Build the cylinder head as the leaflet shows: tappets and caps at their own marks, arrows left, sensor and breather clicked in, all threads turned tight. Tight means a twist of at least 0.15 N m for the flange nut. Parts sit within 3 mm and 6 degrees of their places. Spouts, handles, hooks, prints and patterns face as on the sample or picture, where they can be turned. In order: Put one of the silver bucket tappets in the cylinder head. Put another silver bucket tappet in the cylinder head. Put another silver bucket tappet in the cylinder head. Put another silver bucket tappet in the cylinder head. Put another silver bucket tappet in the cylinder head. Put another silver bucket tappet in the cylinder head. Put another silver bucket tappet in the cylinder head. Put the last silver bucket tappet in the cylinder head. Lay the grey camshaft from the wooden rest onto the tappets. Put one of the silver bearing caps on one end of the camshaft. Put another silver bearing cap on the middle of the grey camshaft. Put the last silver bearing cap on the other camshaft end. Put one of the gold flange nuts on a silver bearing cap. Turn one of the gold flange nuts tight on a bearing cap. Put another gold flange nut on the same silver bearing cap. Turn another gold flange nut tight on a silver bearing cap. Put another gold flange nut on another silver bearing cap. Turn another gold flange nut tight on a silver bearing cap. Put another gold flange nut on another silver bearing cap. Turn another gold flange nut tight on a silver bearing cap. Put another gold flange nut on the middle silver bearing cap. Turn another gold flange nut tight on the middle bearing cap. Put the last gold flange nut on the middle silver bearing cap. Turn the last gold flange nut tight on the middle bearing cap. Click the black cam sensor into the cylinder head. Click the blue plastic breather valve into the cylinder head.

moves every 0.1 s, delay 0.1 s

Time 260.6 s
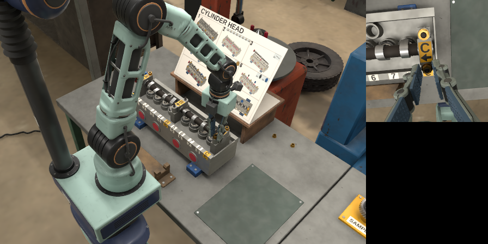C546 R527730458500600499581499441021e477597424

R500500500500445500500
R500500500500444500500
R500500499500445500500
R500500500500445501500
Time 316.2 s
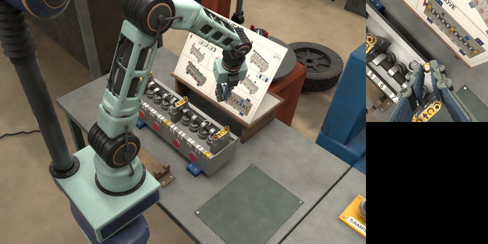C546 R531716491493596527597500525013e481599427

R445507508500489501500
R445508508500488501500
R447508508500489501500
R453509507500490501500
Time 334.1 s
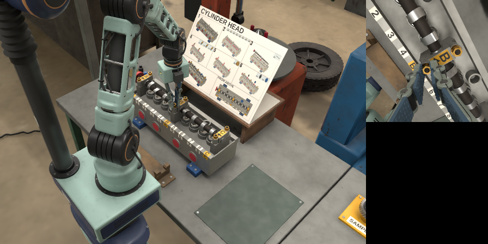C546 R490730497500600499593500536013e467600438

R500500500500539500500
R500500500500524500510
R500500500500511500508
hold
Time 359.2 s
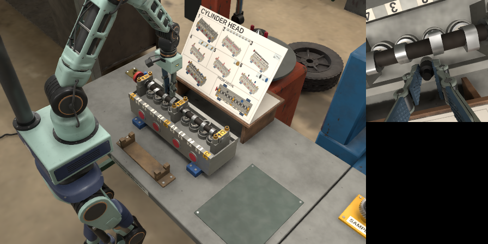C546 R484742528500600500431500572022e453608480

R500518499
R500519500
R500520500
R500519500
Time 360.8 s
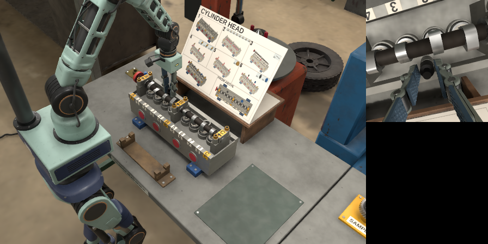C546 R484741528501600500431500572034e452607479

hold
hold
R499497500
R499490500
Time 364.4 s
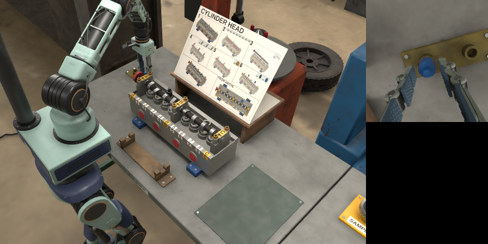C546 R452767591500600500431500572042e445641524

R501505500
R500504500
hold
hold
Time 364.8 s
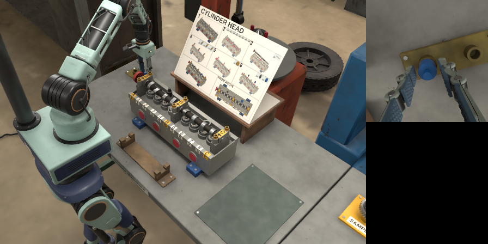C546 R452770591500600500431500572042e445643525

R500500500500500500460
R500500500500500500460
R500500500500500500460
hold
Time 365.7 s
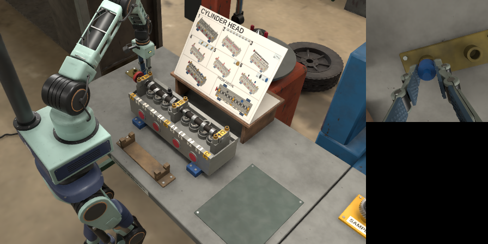C546 R452770591500600500431500572027e445643525

R500490499
R501481499
R502473498
R505465492
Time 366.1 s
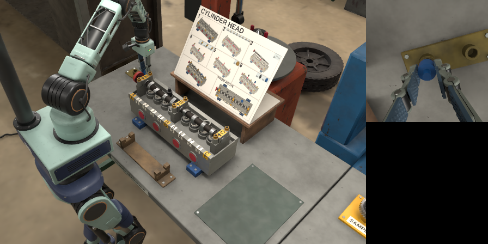C546 R452767590500600500431500572027e445640524

R509461485e505473478
R516462475
R522466468
R525469464
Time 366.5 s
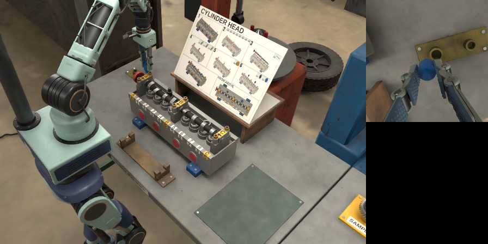C546 R456750584501600500431500572027e447628514

R526470461
R527473460
R527475460
R528478459
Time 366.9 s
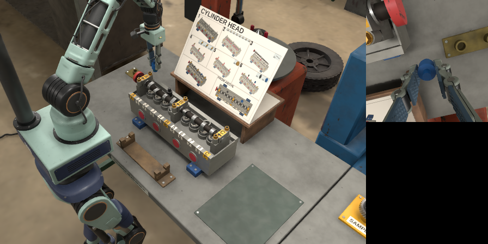C546 R468737568500600501431500572027e449616499

R529481457
R529483457
R529483457
R529484457
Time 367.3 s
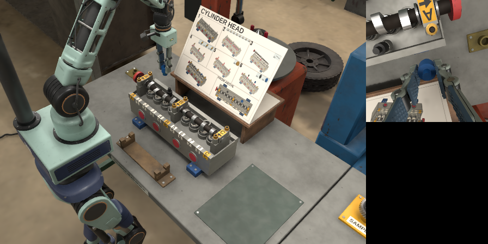C546 R478729552500600500431500572027e449608485

R529484457
R529484456
R530484456
R530487456
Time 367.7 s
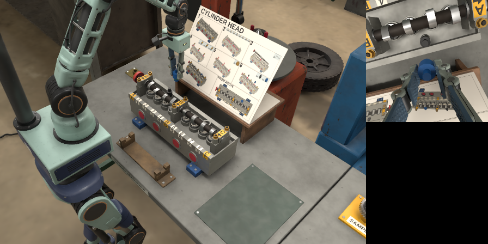C546 R493721531500600500431500572027e447603473

R530490456
R530494455e505499481
R531499455
R531505455
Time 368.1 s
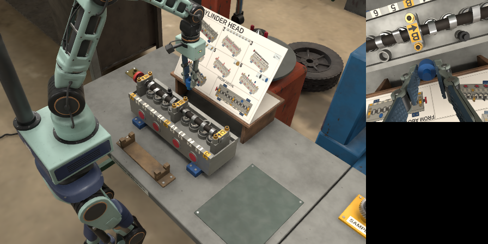C546 R506717512500600500431500572027e448602465

R530510457
R524516465
R517523474
R511530484
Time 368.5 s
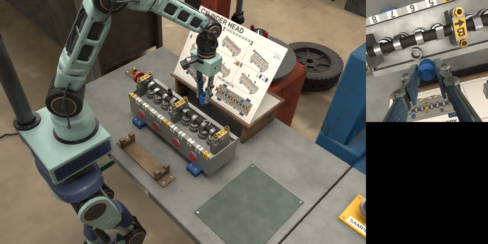C546 R517720496499600500431499572027e454604459

R505534492
R502527498
R500517500
R500507500
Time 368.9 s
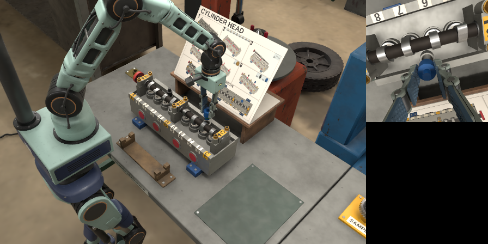C546 R521734490499600500431500572027e461609459

hold
hold
R500502500
R500505500
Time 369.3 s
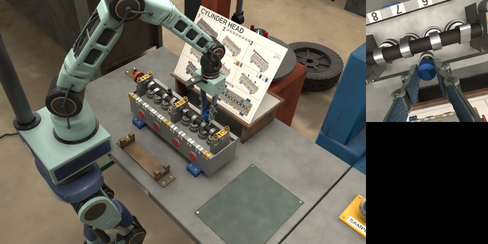C546 R521736490500600500431500572027e462609460

R500507500
R500508501
R500508500
R500508500
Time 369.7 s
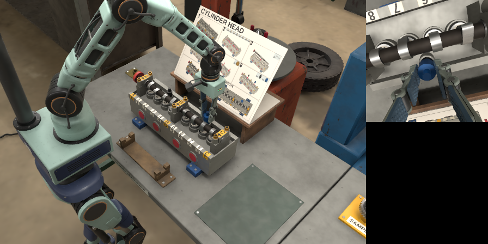C546 R521739490500600500431500572027e464610460

R500509500
R500511500
R500514500
R500515500
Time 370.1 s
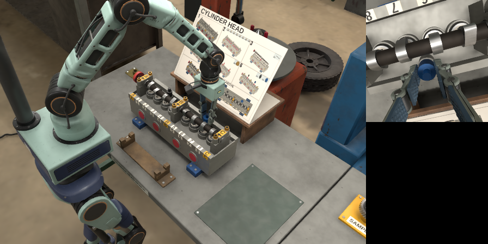C546 R521741490500600500431500572027e465611461

R500518500
R501521500
R501522500
R501519500
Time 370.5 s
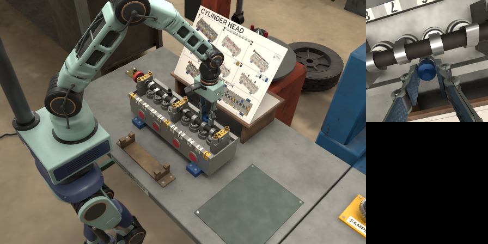C546 R521743490500600500431500572028e466612461

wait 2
R501516500
R501513500
R500507500
R500502500
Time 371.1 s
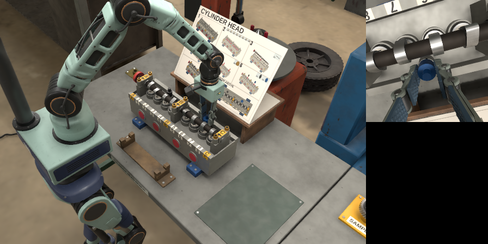C546 R521743490500600500431500572027e466612461

R501499500
R501497500
hold
hold
R501497500500500501514
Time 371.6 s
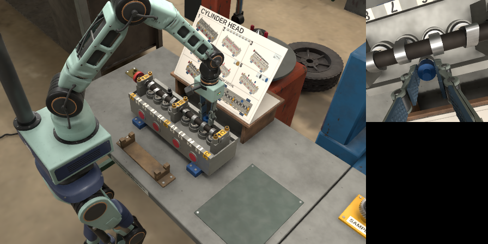C546 R521743490500600500431500572027e465612461

hold
hold
hold
hold
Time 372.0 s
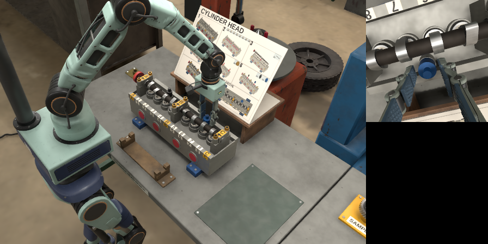C546 R522742490500600500431500572042e465612461

hold
R499497500
R499491500
R498481499
R496469499
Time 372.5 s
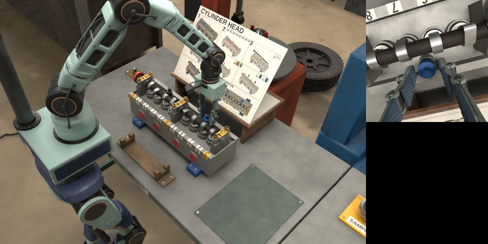C546 R521741490499600500431500572042e465611460

R489462498500500500540
R480460497500500500540
R471462496500500500540
R466466495500500500540
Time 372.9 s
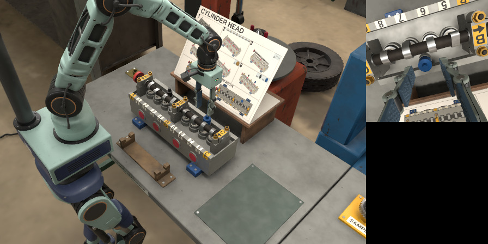C546 R516725489500600500431500572053e453603458

R463468494500500501540
R461469494500500501540
R463471494500500501540
R469475495499500501530
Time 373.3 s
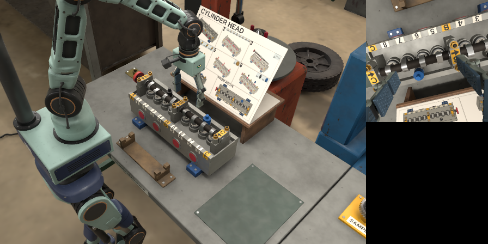C546 R501710486500600500431500572108e432595456

R477481496
R485488498
R492494499
hold
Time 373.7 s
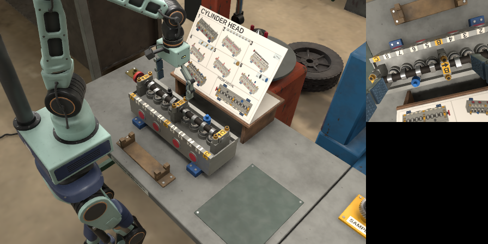C546 R491702484501600500431501572138e418593455

hold
hold
hold
hold
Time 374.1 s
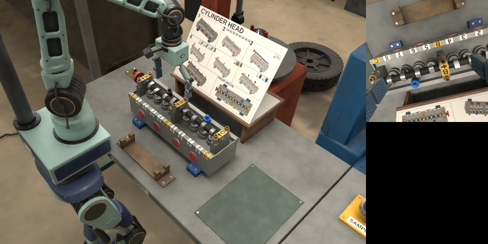C546 R489701484500600499431500572138e417593455

hold
hold
hold
hold
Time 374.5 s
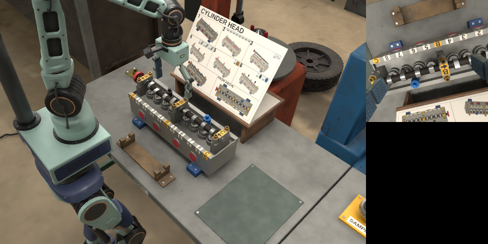C546 R489701484500600499431500572138e417593455

hold
hold
hold
hold
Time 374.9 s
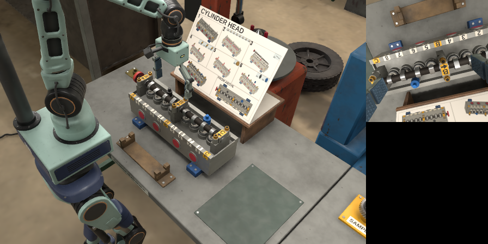C546 R490701484500600499431500572138e417593455

done
